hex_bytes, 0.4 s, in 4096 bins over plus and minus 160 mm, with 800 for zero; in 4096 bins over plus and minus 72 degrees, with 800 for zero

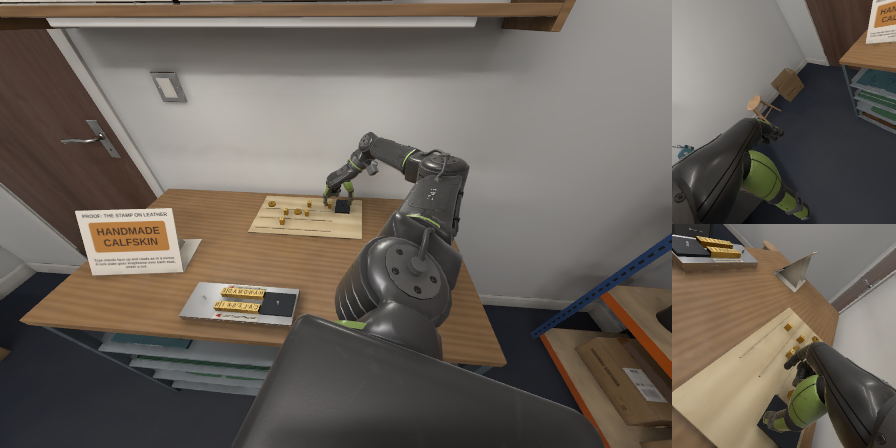R 7 482 644, -1 100 -1, -99 -1 -12, 46, tips 15 5 125, 15 89 125, 7 43 74, -10 40 66, -22 39 60. L -430 213 -302, 0 100 0, 94 0 -34, 96, tips 15 12 123, 21 -106 124, 4 -106 125, -13 -107 122, -28 -104 102. Base. Head -70 42. Camera 557, 0 67 74, 100 0 0

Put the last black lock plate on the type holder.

5926BF8D480C7FB93183D800800800800800800800800800800800800800800800800800800800800800000800800800800800800800800800800800800800800800800800800800800
